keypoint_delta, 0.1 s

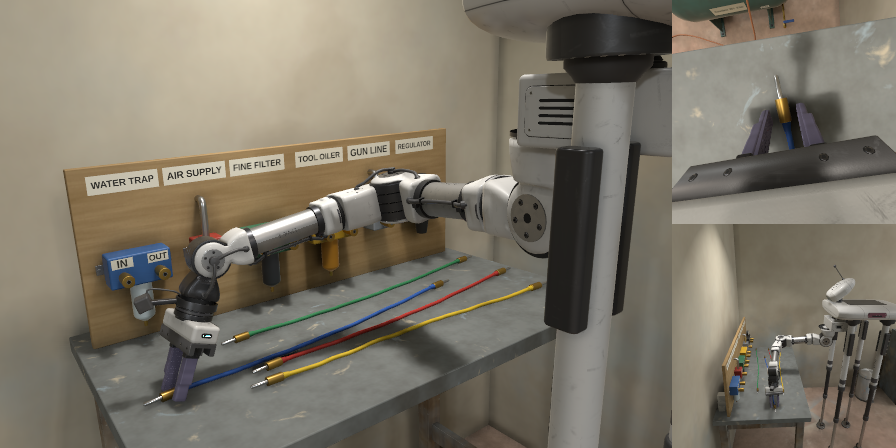R -288 473 813, -28 92 -25, -65 1 76, 34. Base. Camera 488, -1 24 97, 100 4 0

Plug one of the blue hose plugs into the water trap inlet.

R499503501479500525523500474 B500500500
